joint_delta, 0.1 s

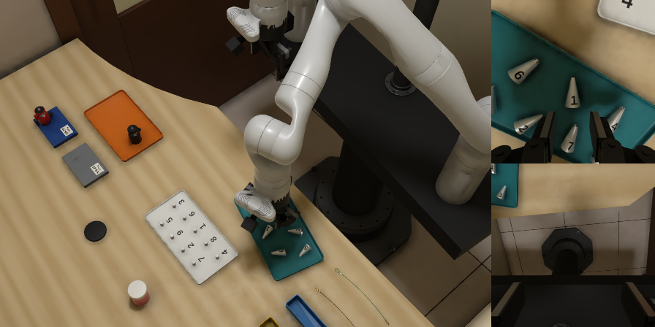R joints 35 16 -9 85 3 80 136, 373 -49 1066, 0 0 -100, 0 -100 0, 85. L joints 56 52 71 96 -52 71 -175, 523 184 863, 0 0 -100, 37 -93 0, 32. Camera 871 645 2029, -28 -44 -85, -83 55 -2

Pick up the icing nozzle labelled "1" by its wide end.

L498505494505494492505500
